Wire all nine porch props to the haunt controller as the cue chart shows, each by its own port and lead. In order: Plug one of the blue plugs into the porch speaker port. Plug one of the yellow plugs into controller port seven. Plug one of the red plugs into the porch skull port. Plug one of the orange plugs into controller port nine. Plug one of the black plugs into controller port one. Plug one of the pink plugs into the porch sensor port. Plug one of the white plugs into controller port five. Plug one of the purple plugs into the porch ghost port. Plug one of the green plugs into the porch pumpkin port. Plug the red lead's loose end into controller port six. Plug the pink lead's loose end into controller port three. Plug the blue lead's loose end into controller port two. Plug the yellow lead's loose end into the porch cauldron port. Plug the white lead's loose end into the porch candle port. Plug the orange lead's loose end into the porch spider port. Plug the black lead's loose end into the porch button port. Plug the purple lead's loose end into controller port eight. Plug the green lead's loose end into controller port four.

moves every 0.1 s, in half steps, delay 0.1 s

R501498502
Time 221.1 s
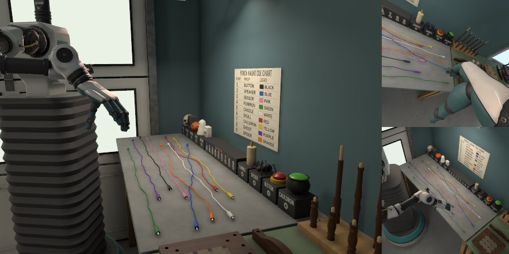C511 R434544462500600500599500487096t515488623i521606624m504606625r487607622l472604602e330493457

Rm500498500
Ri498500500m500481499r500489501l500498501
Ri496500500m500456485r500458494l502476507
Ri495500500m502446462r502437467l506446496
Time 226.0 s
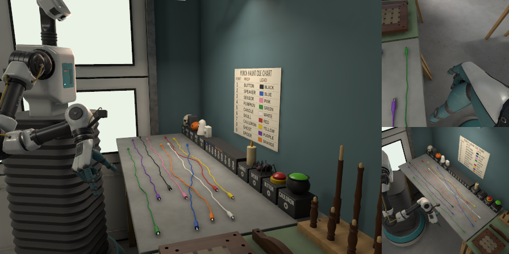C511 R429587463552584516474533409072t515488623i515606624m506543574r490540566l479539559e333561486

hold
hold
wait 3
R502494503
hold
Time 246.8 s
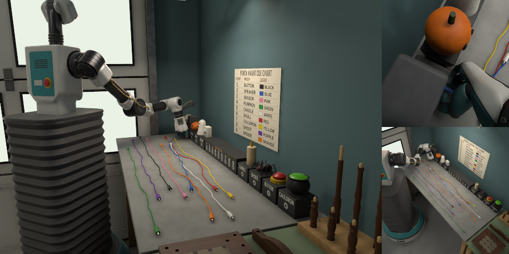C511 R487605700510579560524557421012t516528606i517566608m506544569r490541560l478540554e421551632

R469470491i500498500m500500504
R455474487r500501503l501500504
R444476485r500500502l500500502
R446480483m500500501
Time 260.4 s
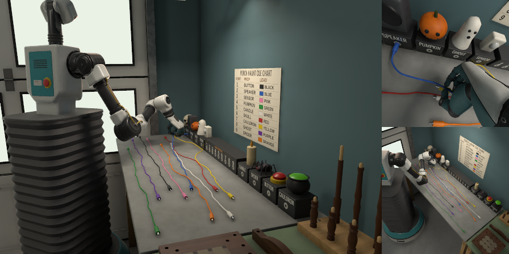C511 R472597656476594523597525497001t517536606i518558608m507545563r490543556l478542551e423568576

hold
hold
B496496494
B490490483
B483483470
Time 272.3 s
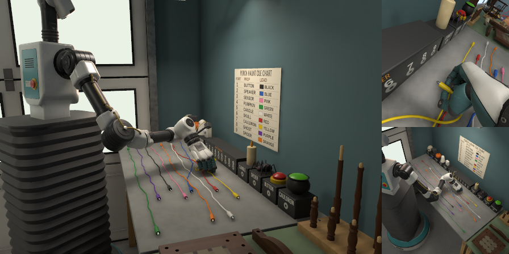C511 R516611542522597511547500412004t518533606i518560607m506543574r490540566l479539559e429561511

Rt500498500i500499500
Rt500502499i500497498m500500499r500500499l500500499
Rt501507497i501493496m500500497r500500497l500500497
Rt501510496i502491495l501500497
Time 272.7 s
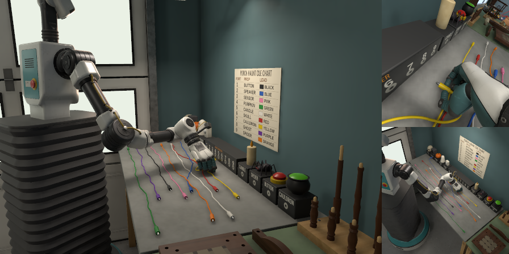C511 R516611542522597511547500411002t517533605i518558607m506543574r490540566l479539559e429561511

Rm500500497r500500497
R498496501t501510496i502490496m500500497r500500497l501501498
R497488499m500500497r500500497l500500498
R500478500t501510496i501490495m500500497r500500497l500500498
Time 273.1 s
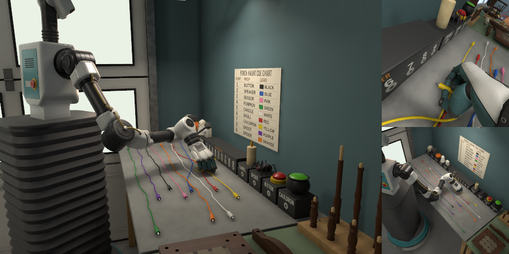C511 R516611542521597511546500411000t518535605i520556607m506543570r490540562l479540556e429562511

R498468501t501507497i499493496m500500497r500500497l500500498
R498462501t501504499i499496498m500500497l500501498
R497454499m500500497r500501498l500501498
R498454501
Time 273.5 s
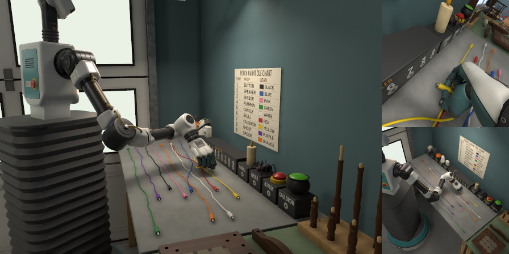C511 R516607542521597511546500411000t517535605i519556608m507543566r490540559l479540553e430560509

R498458501m500501498l500501499
R498472501r499501499l500501499
R498482501
hold
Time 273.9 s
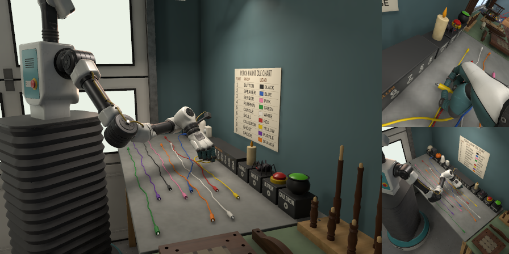C511 R516599542522597511546500411001t517534606i518556608m507544563r490541557l478541552e433556506

Rm500501499r500502499
hold
R499498503
R492502510507508503500
R485508518515518505500
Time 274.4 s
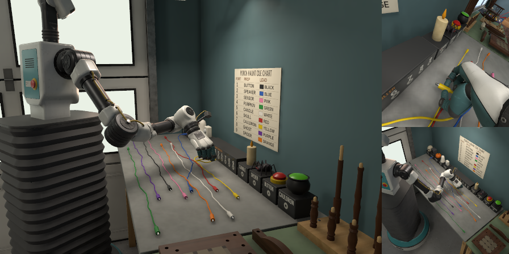C511 R516598542521597511546500411002t517534606i518556608m507545562r490543556l478542551e433556505

R483516526520526507500
R488524531520526509500
R501528525516518507500
R512526516508510505500
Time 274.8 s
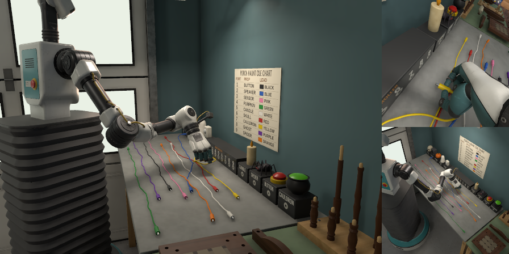C511 R514602547519596519533512406002t517534606i518556608m507545562r490543556l478542551e433558510

R511516507
hold
hold
R498494501501500497500
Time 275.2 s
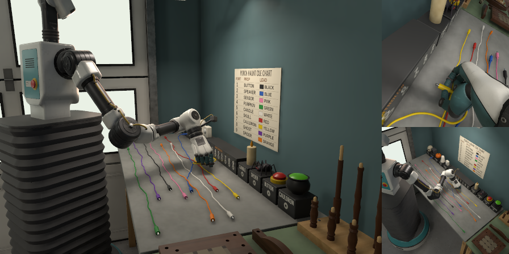C511 R515606549518596521529516405002t517534606i518556608m507545562r490543556l478542551e434560515

hold
hold
R515498502
R533498508
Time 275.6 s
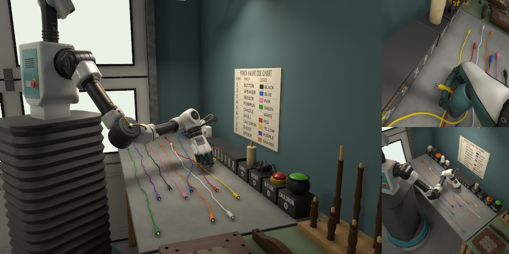C511 R515606549519596522529516406002t517534606i518556608m507545562r490543556l478542551e434560515

R542498512
R539498514
R528496509
R520496507
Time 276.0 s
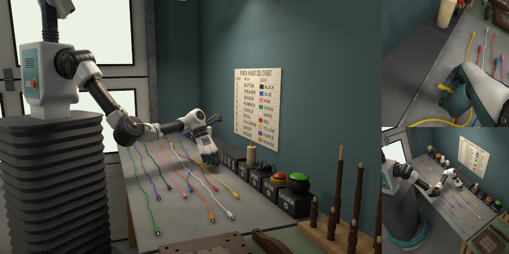C511 R523606551518596522529516406001t517534606i518556608m507545562r490543556l478542551e437560522

R514496503
R512496504
R509496504
R508496505
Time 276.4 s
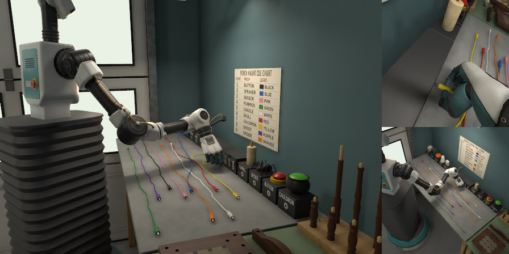C511 R526606552519596522529516406002t517534606i518556608m507545562r490543556l478542551e439559526

R507496503
R508494502
Rt502506497i501494497
Rt503507497i501493496
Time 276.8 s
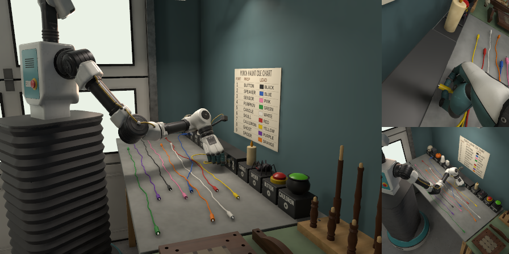C511 R528606553519596522529516405001t516535606i518557608m507545562r490543556l478542551e440559528

Rt503508496i502492495
Rt503509496i502491495
Rt503510495i502490494
Rt504517491i503484490m500500501r500500501
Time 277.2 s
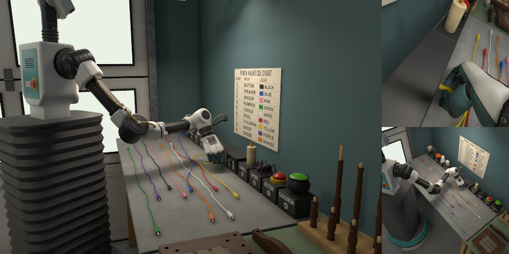C511 R528606553519596522529516406001t517535605i519556607m507545562r490543556l478542551e440559528

Rt505523485i505479484
R502496503500502500500i505479484
R505494504500506500500t505524484i506478483r500500499
R508494505500508500500
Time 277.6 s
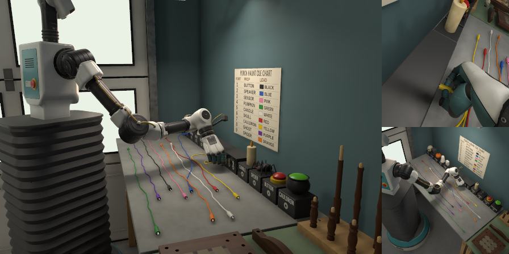C511 R528606553519596522529516405000t517536605i519556607m507545563r490543557l478542551e440559528

R510492505500508500500
R511492507499506498500
R513492506499506498500
R513492506
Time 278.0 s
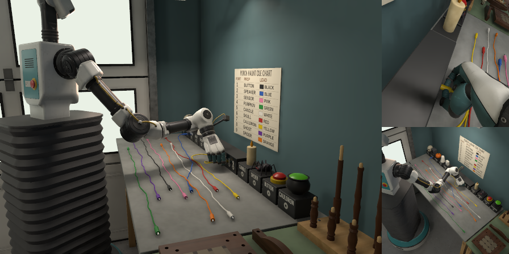C511 R529606553519596520524516404000t516536605i519556607m507545563r490543556l478542551e441559531

R510490505
R509488507
R507490508
R510492508
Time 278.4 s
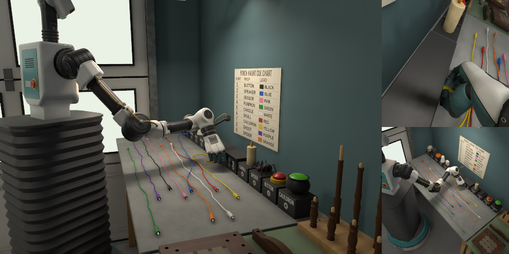C511 R530606554520596520522515404000t516537605i519556607m507545563r490543556l478542551e441558533

R510494505
R512494504502500499500
R513490502
hold
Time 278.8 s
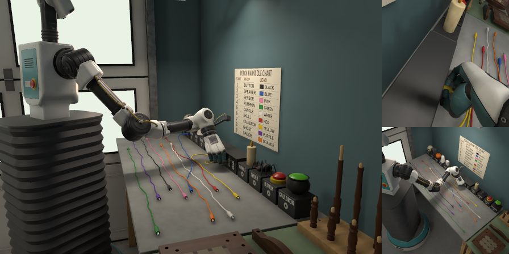C511 R530606554520596520522515404000t516537605i519556607m507545563r490543556l478542551e442558534

R512488504
R513488506
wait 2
R508490505499496498500t504518489i504482488
R504492502499494498500t501507497i501493497
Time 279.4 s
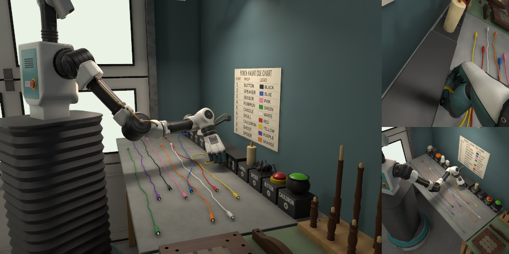C511 R530606554519596520521516404000t516537605i519556608m507545563r490543556l478542551e442558534

R500494500499494498500t500499500i500501500
R499496498502494499500t500497501i500503500
R496498498t501495500i500504499
R493496497500496500500t502493500i499507499m500499505r500498503l500499504
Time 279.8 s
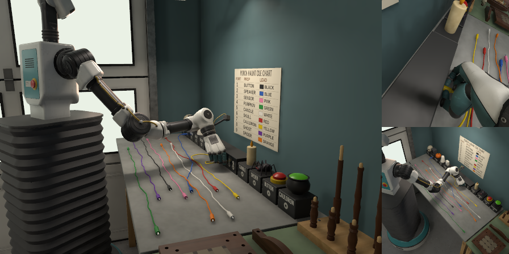C511 R530606554520596521525515404002t515535606i518559608m507545563r490543556l478542551e441558532

R489486497t502494500i499505500m500500506r500498506l500499503
R484472496t501499500m500500506r500498506l501498506
R475466494m500500505r500500502l500500503
R469468491m500499504r500500502l500500503
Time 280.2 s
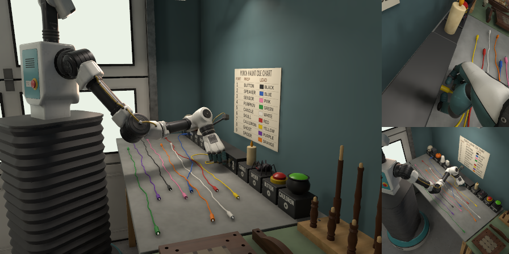C511 R529605553520596521527515405012t517528606i518564607m507545568r490541560l478540554e441559529

R455474487t501501501m500499503r500500502l500500502
R446476483
R447480485m500500501r500500502
R458484488r500500502l501500501
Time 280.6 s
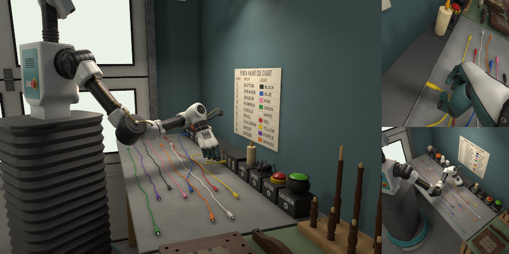C511 R523600551520596521526515405009t517530606i518565608m507544573r490541564l478540558e438558519

R475490494
R490494499l500499501
hold
hold
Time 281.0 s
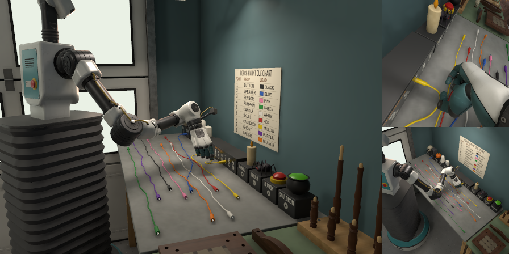C511 R516597549520596521526515405009t518530607i518565608m507544574r490541566l479539559e437557512

R484496516500488500500t500499500
R468496533500476500500
R455498550500466500500
R451498555500462500500
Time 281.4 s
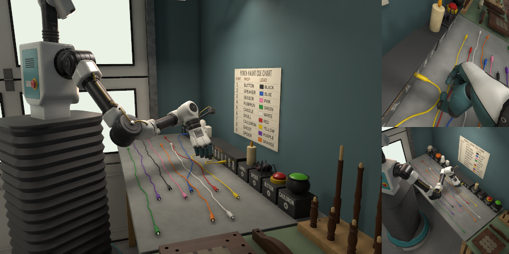C511 R513597552518596522533515407010t518530607i518565608m507544574r490541566l478539560e435558512

R451498558500458500500
R450498556499458498500
R450498556499458498500
R451498558500460500500
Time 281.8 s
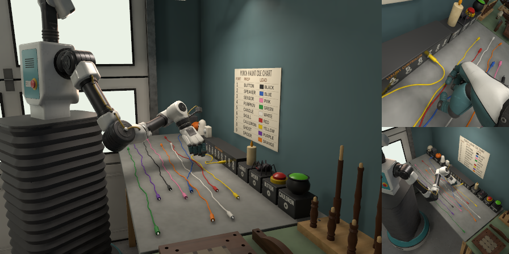C511 R505597561512596526554515417010t518529607i518565608m507544574r490541566l478539560e428563514

R449498559500460500500
R451498558500460500500
R457498549499466498500
R469498537502474499500
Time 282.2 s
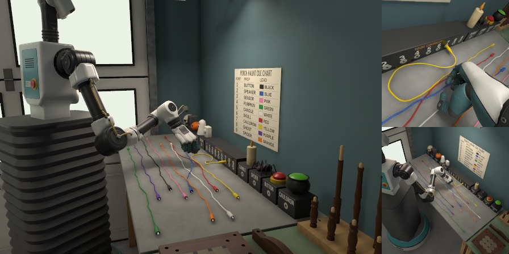C511 R494598574504596528577514437010t518529607i518565608m507544574r490541566l478539560e419569519

R480498521502484499500
hold
R497496502
hold
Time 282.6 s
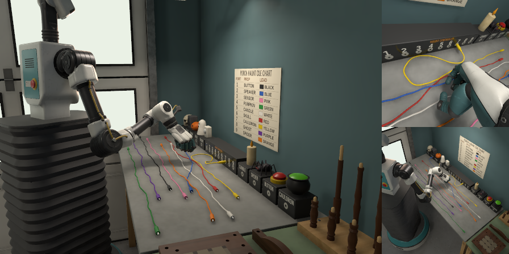C511 R489598579502596528584514448010t518529607i518565608m507544574r490541566l478539560e414572521

hold
B501500503
B503501512
B507502526
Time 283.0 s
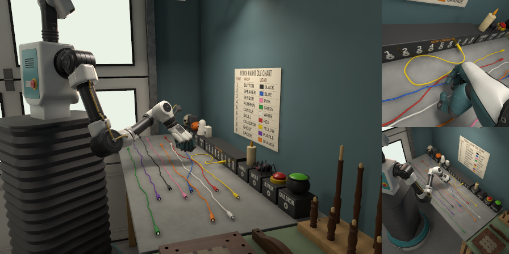C511 R489597579501596529584514448010t518529607i518565608m507544574r490541566l478539560e415572521

B511504541
B514505552
B517506562
B519506569
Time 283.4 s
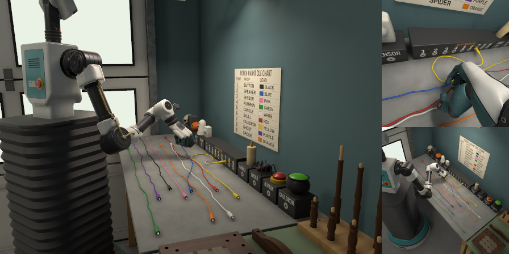C511 R488597602498596529590514459010t518529607i518565608m507544574r490541566l478539560e420572533

B520507574
B520507577
B520507577
B519507573
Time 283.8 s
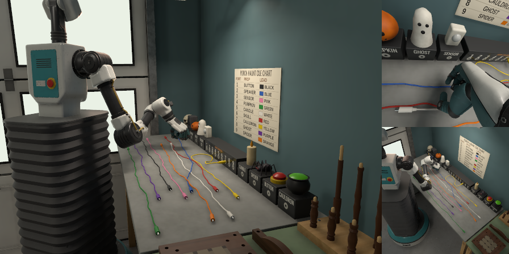C511 R479598640492596527597514480010t518529607i518565608m507544574r490541566l478539560e428572557

B518506567
B516505558
B513504548
B509503536
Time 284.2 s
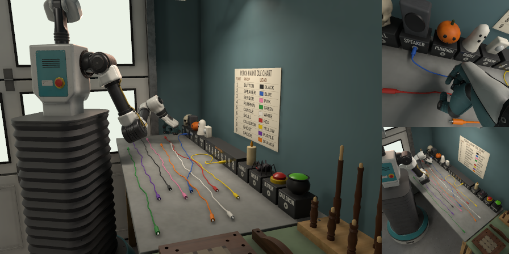C511 R465598670487596525599514498010t518529607i518565608m507544574r490541566l478539560e430572580

B505502522
hold
hold
hold
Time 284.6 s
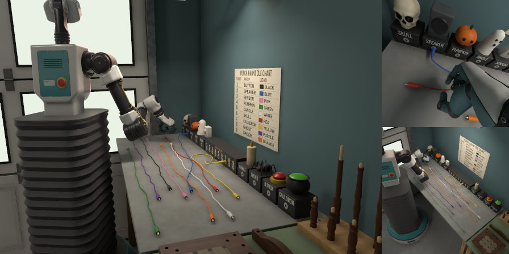C511 R460598678485596524599514503010t518529607i518565608m507544574r490541566l478539560e430572588

hold
hold
R491502517500488496500
R484504531502476492500
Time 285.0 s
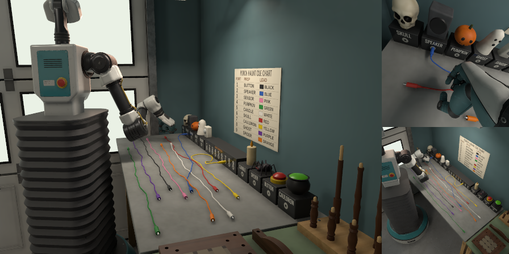C511 R460598677485596524599514504010t518529607i518565608m507544574r490541566l478539560e430572588

R479508543503466489500
R478510548503464489500
R477510551502462487500
R478510548503462486500
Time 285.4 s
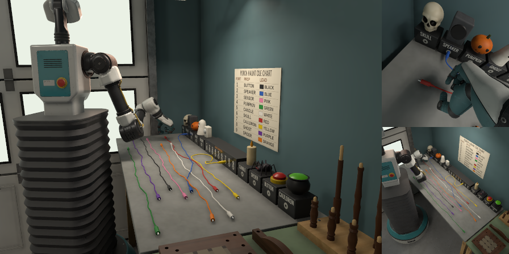C511 R456600686487597522596507526010t518529607i518565608m507544574r490541566l478539560e424574591

R479508543503466489500
R484506531502474492500
R491500520
hold
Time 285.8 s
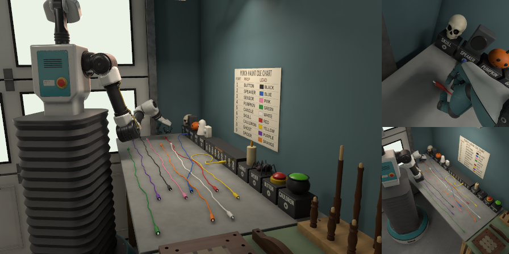C511 R453602693489597521589501545010t518529607i518565608m507544574r490541566l478539560e419575595

R497498499502500499500
hold
hold
hold
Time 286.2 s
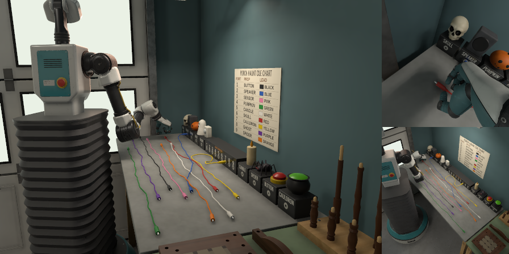C511 R453602694489597522589500546010t518529607i518565608m507544574r490541566l478539560e419575595

hold
R507508508
R514518512500502500500
R517524513500504500500
R510524508
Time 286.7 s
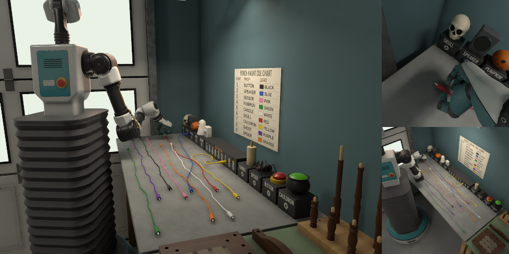C511 R454604695489597522589500546010t518529607i518565608m507544574r490541566l478539560e419575596

R504522502
R500522500
R497518499
R497514499
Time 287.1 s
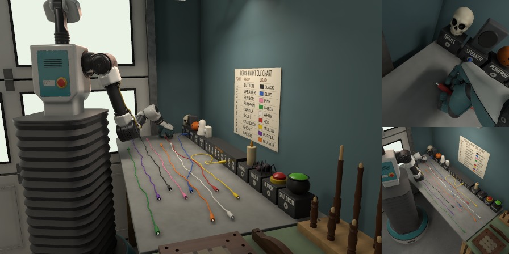C511 R456610696490597522590500544010t518529607i518565608m507544574r490541566l478539560e419575597

R497506499
hold
hold
Rt500505500i501495500
hold
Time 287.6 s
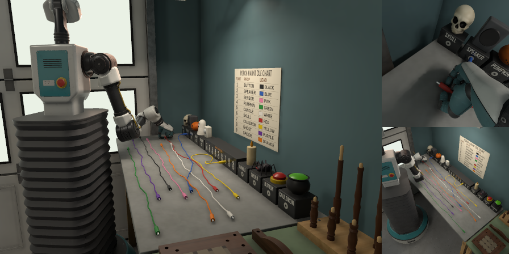C511 R456610696490597522590500544009t518530606i518564608m507544574r490541566l478539560e419575597

Ri501495500
Ri500495500
hold
Rt500499500i500499499
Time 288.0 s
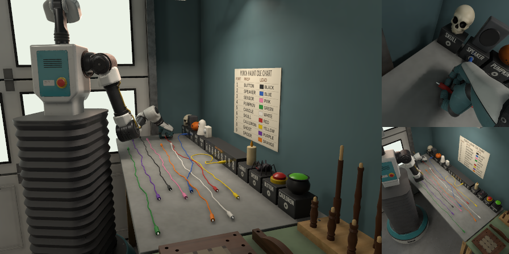C511 R456611696490597522590499544002t518534606i518558608m507544574r490541566l478539560e419575597

Rt500504498i501496497m500500498r500500498l501501498
Rt501508496i502492495m500500497r500500497
R496496498t501509496i502491496m500500497l501500497
R499488498t501510496i502490496m500500497r500500497l501500497
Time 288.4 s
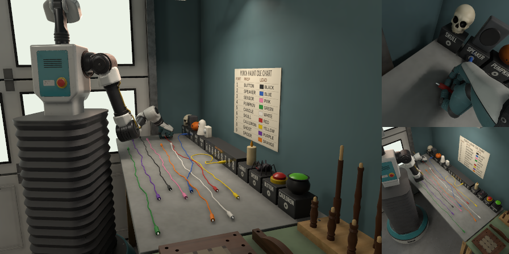C511 R456611696490597522590500544000t518535605i519557606m507544572r490541564l479540558e419575597

R497478499t501508497i501492497m500500497r500500497
R498468501t500504499i499495498m500500497r500500497l500500498
R497462499t501503499i499496498m500500497r500500497l500500498
R499454498m500500497l500500498
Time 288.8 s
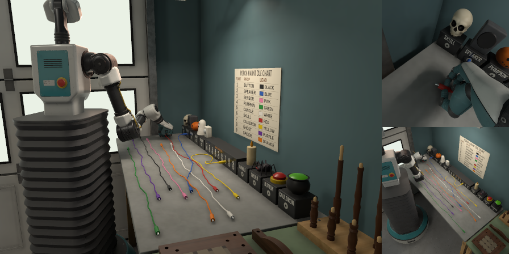C511 R455607696490597522590500544000t518535605i519557608m507544567r490540560l479539555e419575597

R499454498m500500497r500501497l500501498
R498458501m500500497l500501498
R497472499
R497484499t500504498m500501499r499501499l500501499
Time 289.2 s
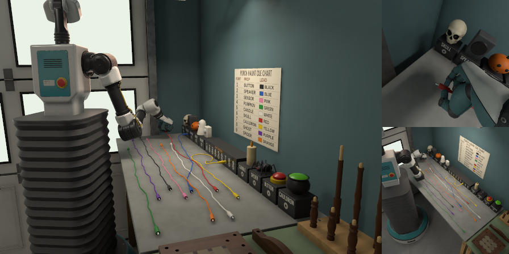C511 R456599696490597522590500544001t518535606i519557608m507544564r491541557l479540552e421574598

hold
hold
R500498504502512503500
R502498511503524510500
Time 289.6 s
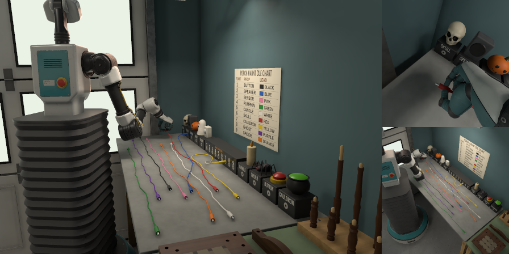C511 R455599696490597522590500544001t518535606i519557608m507545563r490542556l478541551e421574598

R504498514505532513500
R505498516505536513500
R504500514505538513500
R502500515507540515500
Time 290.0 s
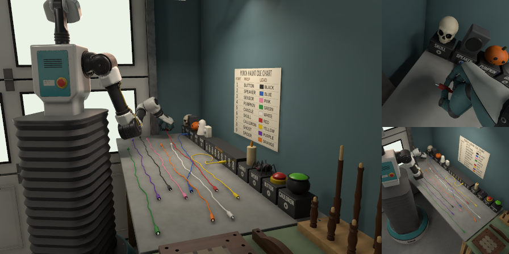C511 R456599699487595528597507524001t518535606i519557608m507545563r490542556l478541551e420574603

R502500515507540515500
R504500514507538515500
R504500514508538514500
R503500512507538512500
